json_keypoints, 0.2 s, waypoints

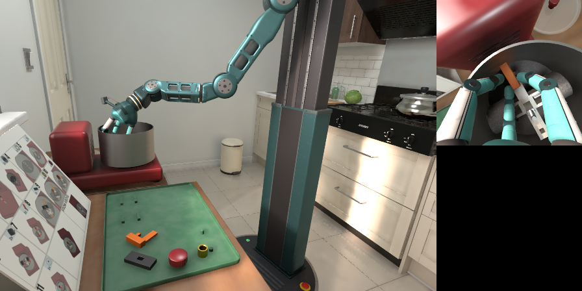R 586 -296 149, 37 -28 -89, -91 -30 -29, 22, tips 0 -20 154, 22 13 154, -11 6 152. Base. Camera 824 664 445, -58 -75 -31, -80 60 4
{"arm": {"points": [541.3, -262.9, 255.8, 605.0, -289.7, 155.5, 567.0, -302.2, 143.4], "thumb": [0.0, -19.7, 154.0], "index": [21.8, 12.6, 154.4], "middle": [-11.1, 6.4, 152.3]}, "base": [0.0, 0.0, 0.000]}

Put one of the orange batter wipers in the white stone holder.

{"arm": {"points": [542.2, -263.0, 276.7, 614.9, -287.1, 179.4, 559.2, -305.4, 161.6], "thumb": [0.0, -30.3, 152.3], "index": [25.5, 14.4, 151.7], "middle": [-29.8, 17.3, 151.8]}}
